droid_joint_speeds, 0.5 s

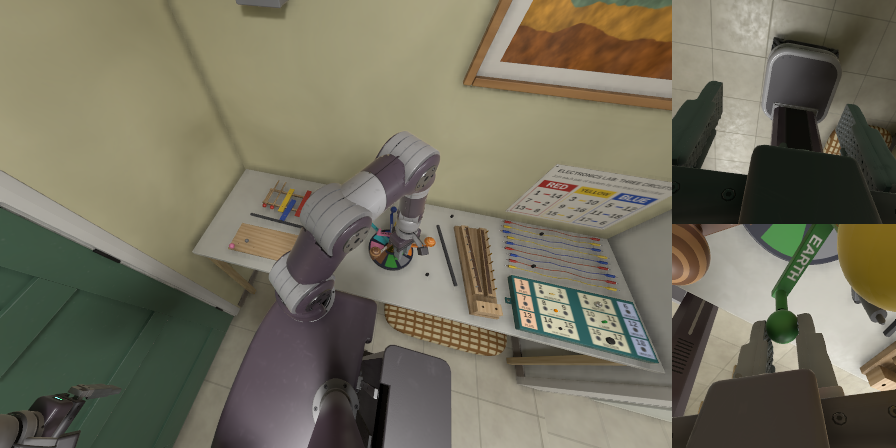R joints 126 33 36 93 -28 22 -57, -182 -461 175, -13 12 -98, -67 -75 0, 23. L joints -5 23 13 110 0 35 5, 422 159 312, 0 0 -100, 0 -100 0, 94. Torso joints 841. Base. Head -75 58. Camera -42 -68 922, 14 -51 -85, -97 -26 0

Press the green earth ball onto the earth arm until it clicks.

[0.00, 0.02, 0.01, -0.02, -0.01, -0.01, 0.02, 1.00, 0.00, 0.00, 0.00, 0.00, 0.00, 0.00, 0.00, 0.00, 0.000, 0.000, 0.000, 0.000, 0.00, 0.00]
